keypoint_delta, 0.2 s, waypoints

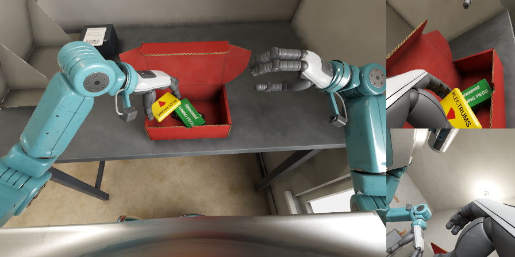R 139 282 287, -90 40 15, -42 -90 -12, 47, tips 15 16 124, 21 78 125, 4 78 125. L -81 402 309, 6 100 3, -69 6 -72, 82, tips 15 1 125, 20 -97 127, 4 -95 125. Base. Camera 1370, 0 86 50, 100 0 0

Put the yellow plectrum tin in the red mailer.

R500500500502504501498496499t500500500i500500500m500500500 L555505513500494503478505484t499492501i500501501m500507500 B500500500
